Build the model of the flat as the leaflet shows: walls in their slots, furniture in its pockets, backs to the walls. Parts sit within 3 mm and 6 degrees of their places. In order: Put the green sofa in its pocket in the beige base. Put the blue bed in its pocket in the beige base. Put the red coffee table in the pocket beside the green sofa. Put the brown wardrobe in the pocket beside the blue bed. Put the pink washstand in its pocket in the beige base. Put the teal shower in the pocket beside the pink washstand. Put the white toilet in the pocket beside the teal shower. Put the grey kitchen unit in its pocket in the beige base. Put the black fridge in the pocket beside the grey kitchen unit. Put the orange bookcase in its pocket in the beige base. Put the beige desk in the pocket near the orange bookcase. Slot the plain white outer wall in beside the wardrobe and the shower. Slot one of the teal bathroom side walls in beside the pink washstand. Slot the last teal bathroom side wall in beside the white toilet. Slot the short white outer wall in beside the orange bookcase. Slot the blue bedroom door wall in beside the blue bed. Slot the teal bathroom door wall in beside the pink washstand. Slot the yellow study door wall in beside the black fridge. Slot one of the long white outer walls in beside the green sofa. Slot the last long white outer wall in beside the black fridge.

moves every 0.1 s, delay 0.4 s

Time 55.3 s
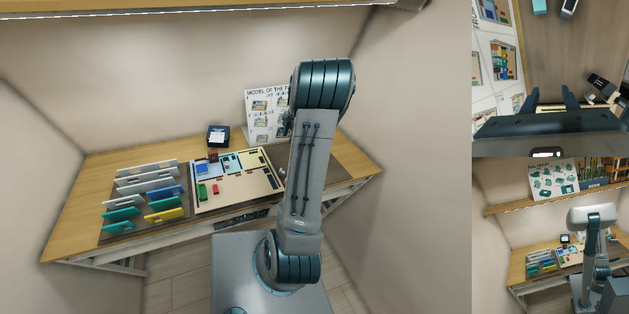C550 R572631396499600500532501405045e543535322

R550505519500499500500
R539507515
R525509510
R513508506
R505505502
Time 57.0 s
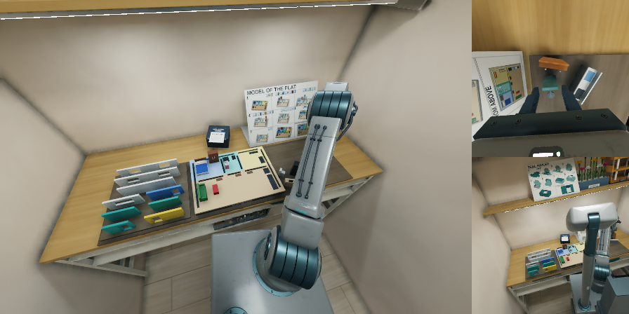C550 R609645411500600501534501406045e564558341

R500500500
hold
hold
R500499500500500500476
hold
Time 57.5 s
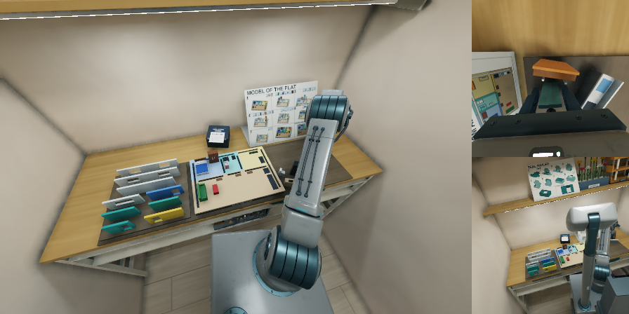C550 R609653411500600501534501406045e565561342

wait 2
R498494499
R494484498500500500492
R480477495500498500500
R461478489500493500500
R444484485500486500500
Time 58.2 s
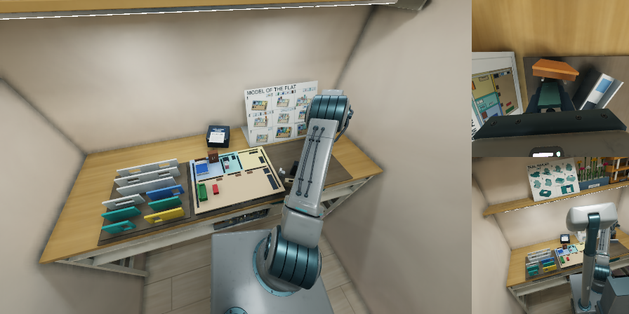C550 R609653411500600501534501406030e565560342

R434490482500479500500
R432495481500474500500
R432497481499472500500
R432497481499471500500
R432498482499471500500
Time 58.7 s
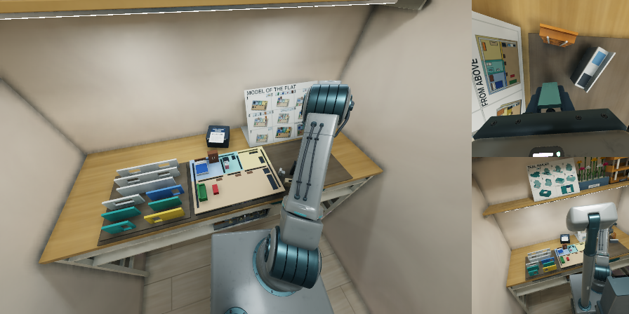C550 R592644406500600501546501411030e553546334

R432497481500471501500
R432497481500471501500
R432498481500472500500
R432498482499472500500
R432498482500471500500
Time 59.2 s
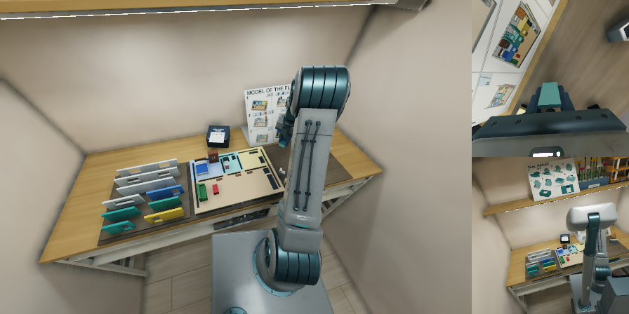C550 R557643396500600501583500444030e541535323

R432497482500471501500
R433498481500473501500
R433499482500475500500
R439502483500480500500
R447505486500487500500
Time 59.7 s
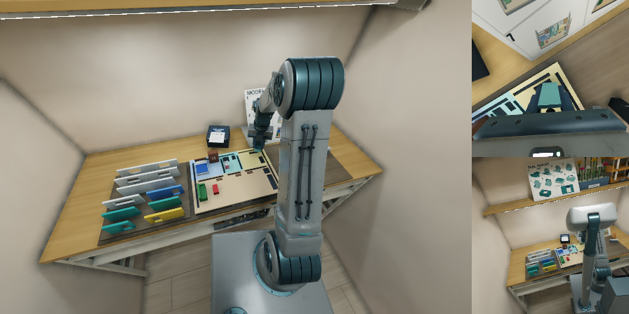C550 R523641386500600501600500492030e531530315

R463508490499494501500
R478511494
R491510498500500500500
hold
hold
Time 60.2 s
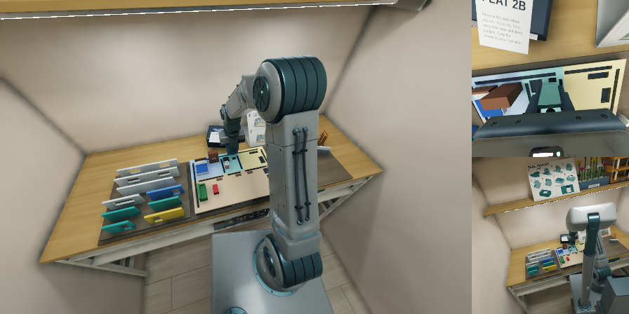C550 R493642378500600501597500526030e522530314

hold
R501500500
hold
hold
R500501500
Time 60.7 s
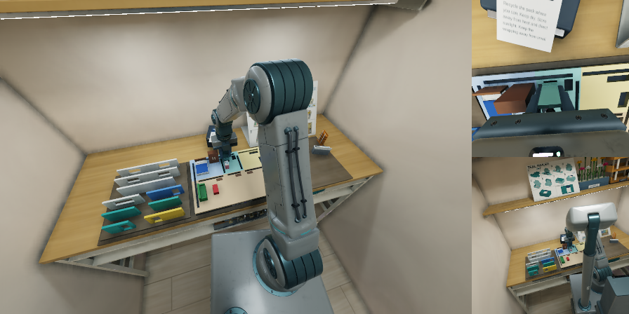C550 R489645377499600501596500527030e520532315

R500502500
R500504500
R500506500
R500506500
R500506500
R500506499
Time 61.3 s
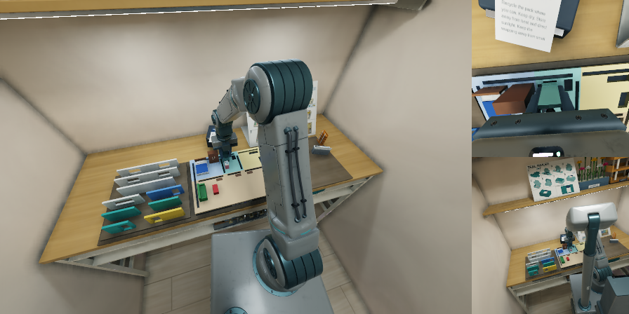C550 R489647377499600501596500527030e520532316

R500506499
R500505500
hold
hold
R500500500
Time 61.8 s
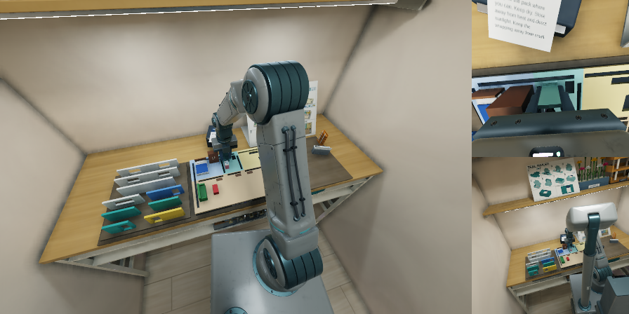C550 R489650377499600501596500527030e519533317

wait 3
R500500500500500500510
R500500500500500500506
hold
hold
R500498500
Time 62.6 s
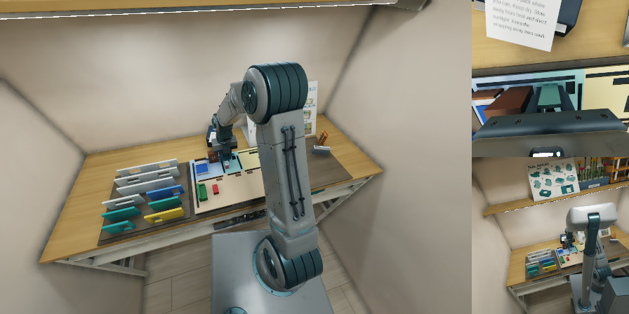C550 R489650377499600501596500527033e519533318

R500489500
R501477501
R501458501
R503445500
R516444495500501500500
R532454490500504500500
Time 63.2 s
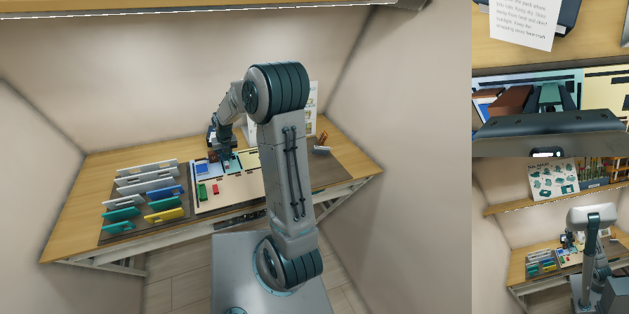C550 R489644377499600501596500527036e520532315

R550475486500510500500
R561495484499515500500
R566510482499518500500
R567515483500519500500
R566517482500519500500
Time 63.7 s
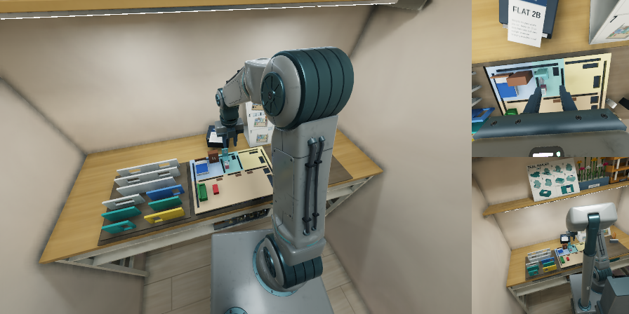C550 R500623374499600501598500521036e528523300

R565518482500519500500
R563520482499518500500
R560521483499517500500
R550524486500513500500
R538525490500508499500
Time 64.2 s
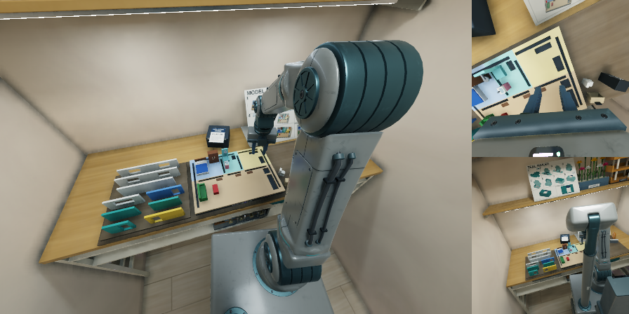C550 R533630365499600501599501488036e536520293

R523523494
R511518497
R503509499
R500503500
hold
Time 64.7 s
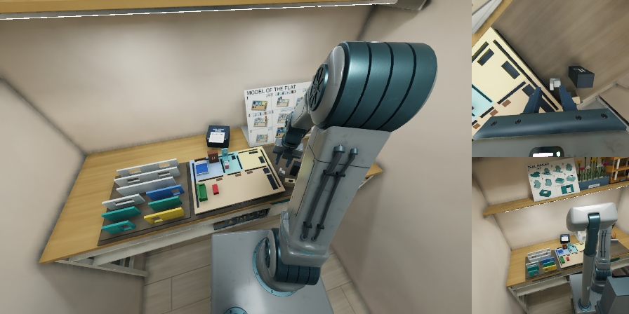C550 R556641359499600501595501469036e541522298

R500500500
hold
R500506500500501500500
R500517500
R501524500500501500500
R501523500
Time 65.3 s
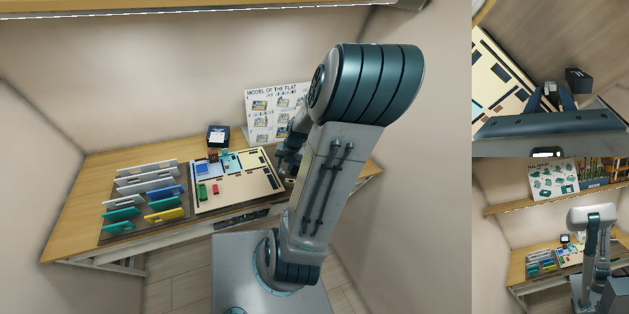C550 R557644359500600501595501469036e542522299

R500516500
hold
hold
hold
hold
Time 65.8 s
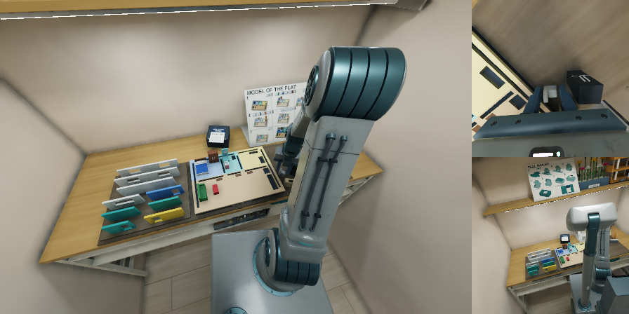C550 R557653359500600501595501468036e543525306

R500500500500500500484
hold
hold
hold
R500498500
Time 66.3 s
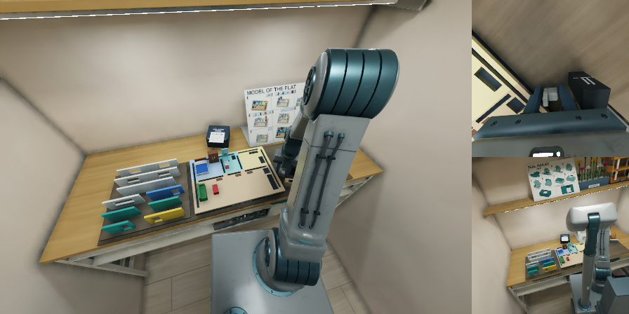C550 R557654359500600501595501468036e543525307

R500488500500500500492
R497477502500501500500
R483467507500506500500
R466465513500513500500
R449474519500523500500
R440487523500531500500
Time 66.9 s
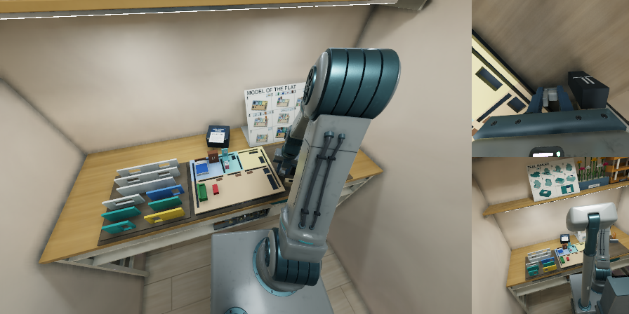C550 R557649359500600501595501468027e542524303

R436498525500536500500
R435503525500538501500
R436505524500538501500
R439507523500535501500
R447509520501527500500
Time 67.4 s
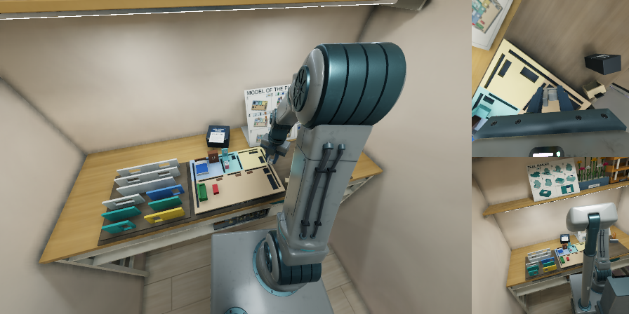C550 R536639367500600501578500437027e532523301

R457511516501518500500
R473512511501509500500
R487512506500504501500
R496508502500501501500
hold
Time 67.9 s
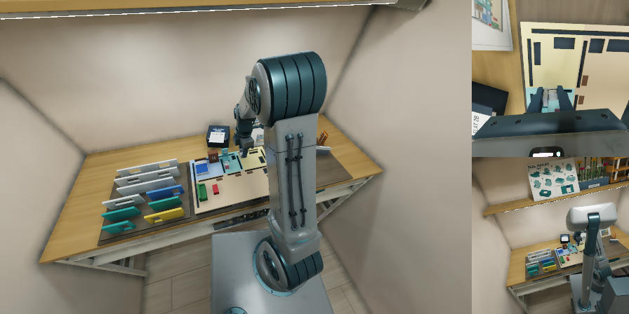C550 R504642379500600500530500405027e518529311

hold
hold
hold
R501501500
R501503500
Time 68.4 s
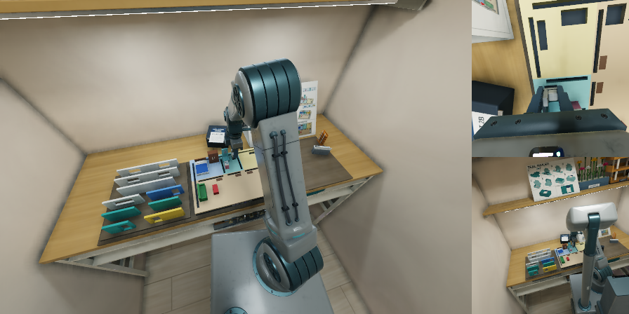C550 R500646380500600500527500404027e515532314

R500505500
R500505500
R500506500
R500506500
R500506500
R500506500
R501505500
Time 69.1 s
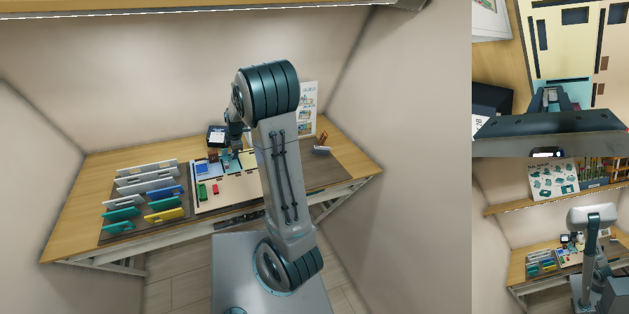C550 R500648380500600500527501404027e515532315

hold
hold
R500500500
hold
hold
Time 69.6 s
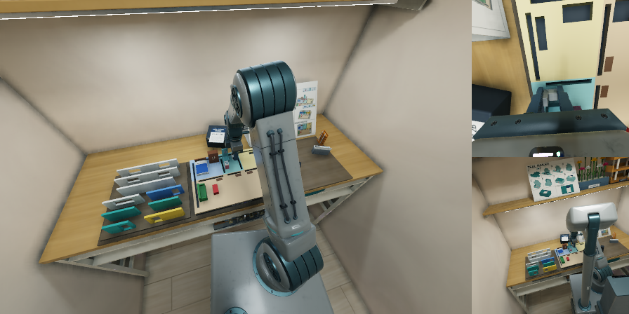C550 R500650380499600500527500404027e515533316

hold
R500500500500500500513
hold
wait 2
R500496500
R500485500
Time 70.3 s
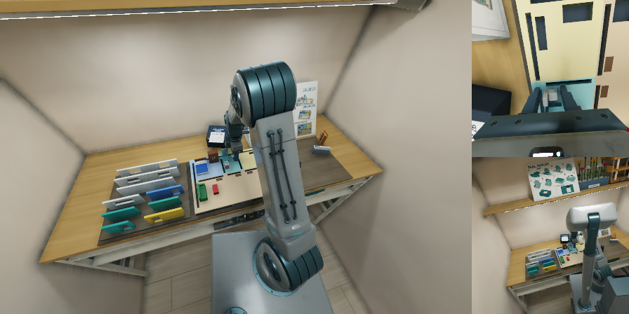C550 R500650380500600500527500404040e515533316

R504471500
R512457501
R527454503500501500500
R547465505500503500500
R562481506500505500500
R569494507499507500500
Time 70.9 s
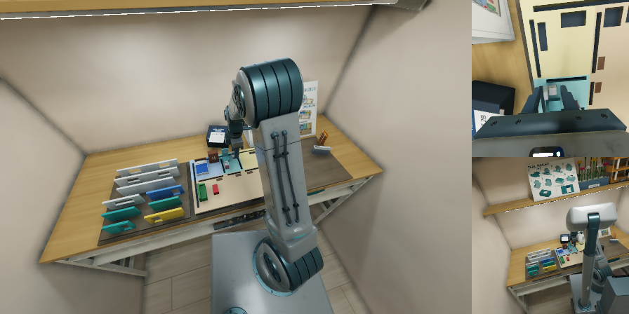C550 R502640380500600501527501404040e517529311

R570501507499508500500
R571505508500509500500
R571505508500508499500
R571504507500508499500
R570504507500508500500
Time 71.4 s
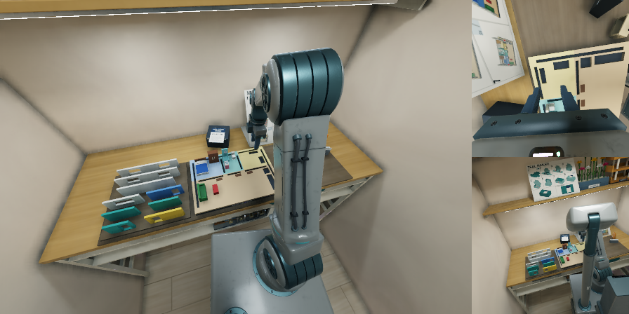C550 R531630384499600500518500402040e528526308

R570504507501508500500
R570505507500508500500
R570505507500508500500
R570505508500508499500
R569505507500508499500
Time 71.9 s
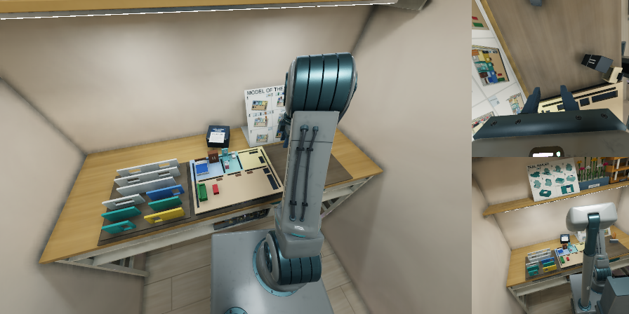C550 R570633388499600501502501400040e539530316

R564506507500507499500
R556508506501505500500
R543510504
R527510503
R514509502
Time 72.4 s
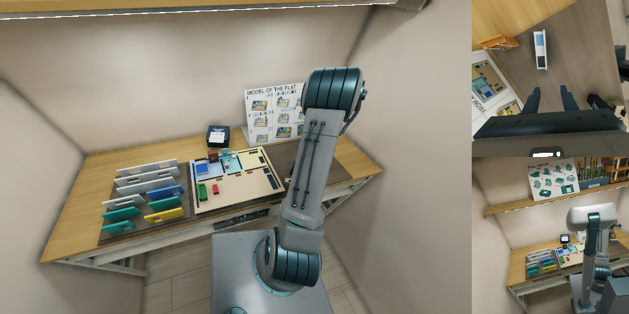C550 R604636392500600500489500401040e554540327

R505505501
hold
hold
hold
R500508500
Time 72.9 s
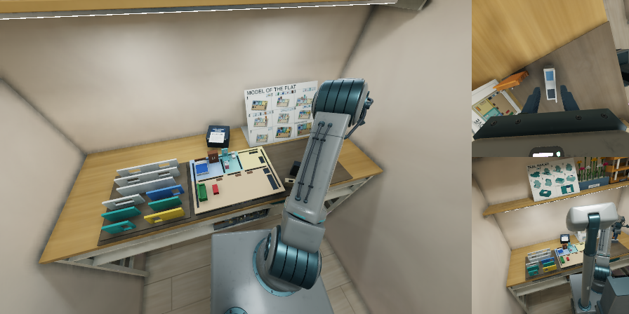C550 R615640393500600501488501401040e562547332

R500517500
R500524500499501500500
R500525499
R500521500
R500514500
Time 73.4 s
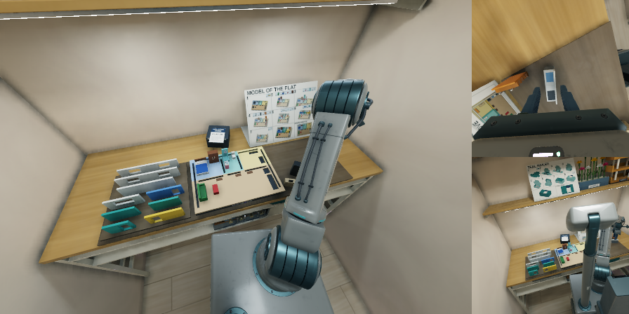C550 R615643393500600501488501401040e562547332

R500507500
hold
hold
hold
R500499500500500500475
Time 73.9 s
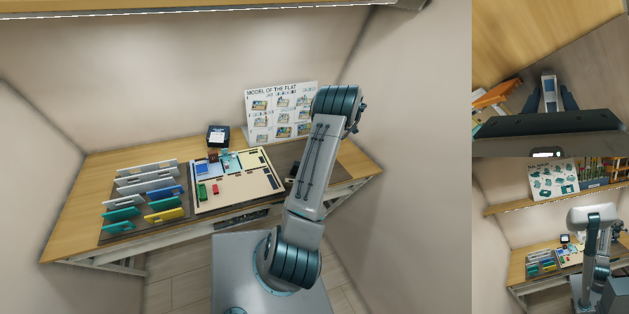C550 R615652393500600500487500401040e563551335

hold
hold
R500500500
R500494500
R500483500
R496467497500499500500
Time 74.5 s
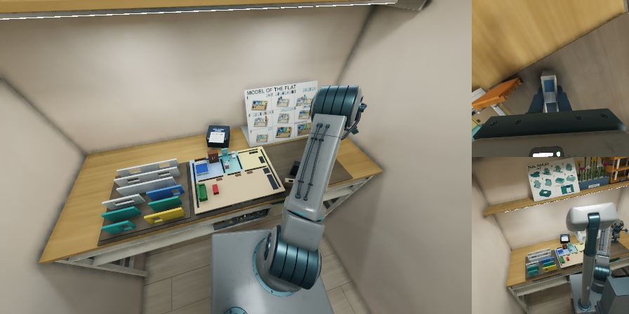C550 R615652393500600500487500401024e563551335

R489454492500497500500
R477453485500489500500
R464464476500476500500
R455479471500465500500
R453488468500460500500
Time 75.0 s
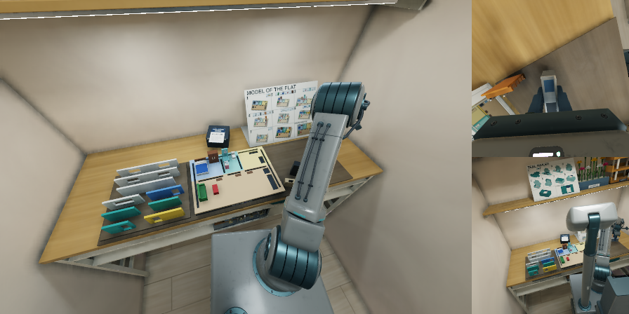C550 R612637391500600501490501400024e561545331

R453493468499458500500
R453496468499458500500
R453497469499458500500
R453496469500458501500
R453496469500458501500
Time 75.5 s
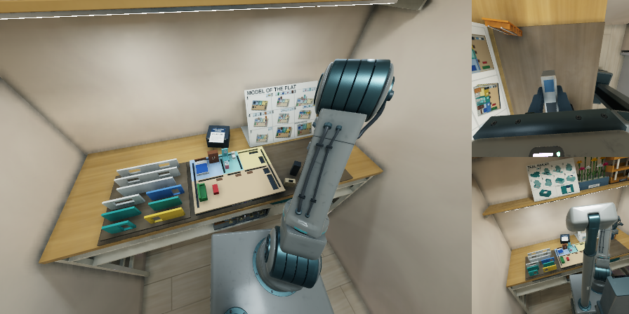C550 R592629377501600501544501410024e551529312

R453496469500458500500
R453498469499458500500
R453499469499458500500
R454506468499461501500
R453515468500467501500
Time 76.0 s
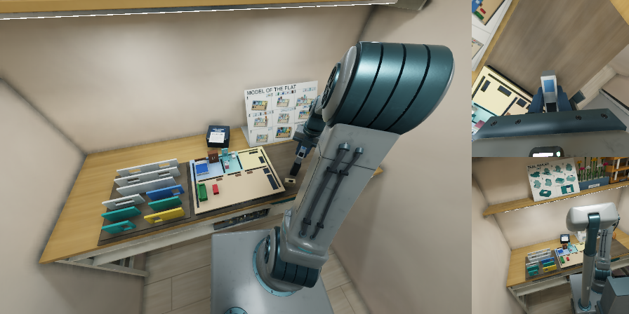C550 R569627362500600502593500464024e543520292

R461526474500477501500
R476534484500489500500
R490534494
R497526499
R500515500
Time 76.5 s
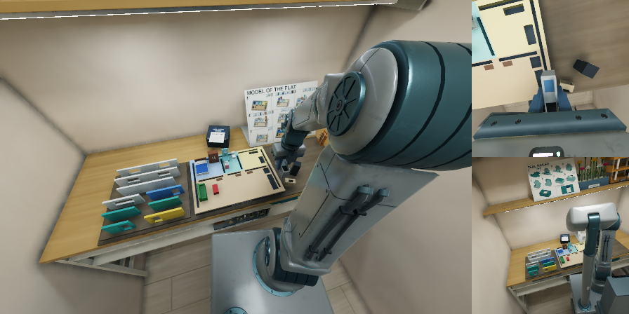C550 R546633346500600501597500525024e539517279

hold
hold
R500500500
hold
hold
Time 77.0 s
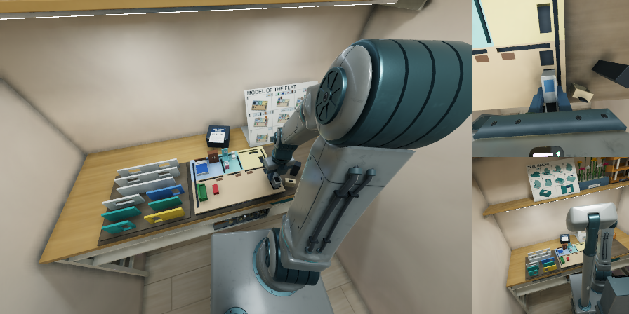C550 R543644344499600501596500527024e539518287

R500499500
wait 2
R500500500
R500502500
R500504500
R500505500
R500505500
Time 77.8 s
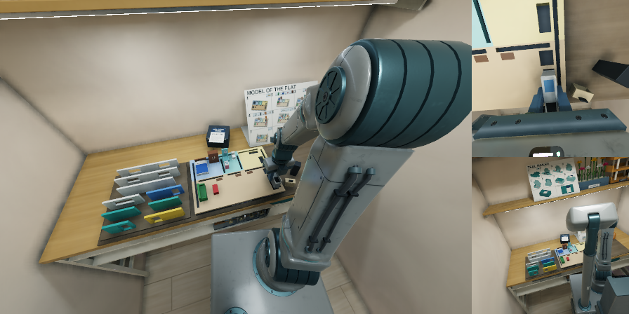C550 R543644344499600501596500527024e539518287

R500506500
R500506500
R500506500
R500505500
R500504500
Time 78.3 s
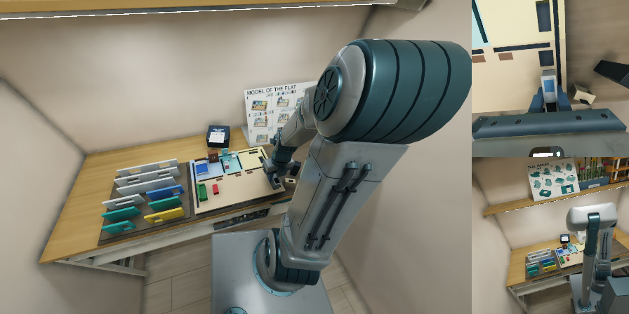C550 R543647344499600501596500527024e539519289

hold
hold
R500500500
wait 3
R500500500500500500520
hold
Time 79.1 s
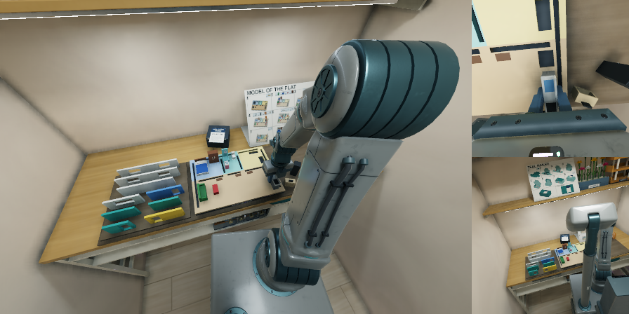C550 R543648344500600501596500527024e539519291

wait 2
R500499500
R500491500
R501481500
R503469502500503500500
R507463504500508500500
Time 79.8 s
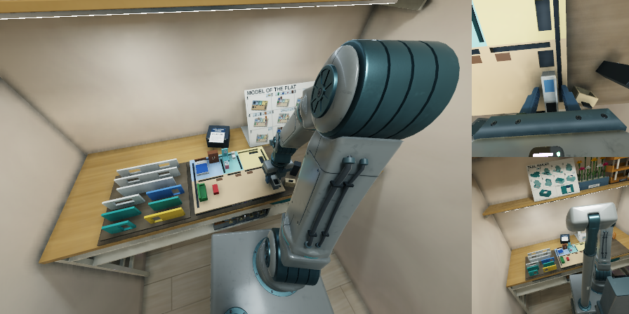C550 R543648344500600501596500527044e539519291

R511468506500520500500
R514479507500532500500
R515488508499540500500
R516492508499543500500
R517495508500543500500
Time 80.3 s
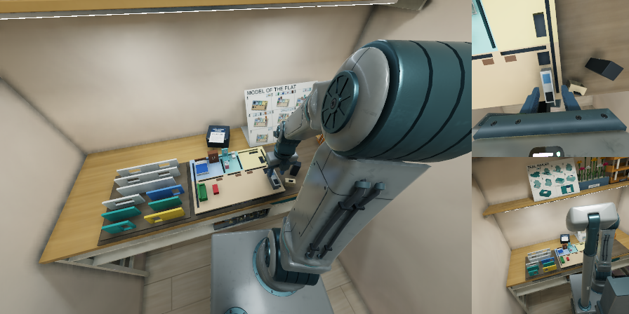C550 R546634346500600501599500514044e539517280

R517497509500543500500
R517499509500543500500
R517500510500543500500
R518501509500543500500
R518501509500543500500
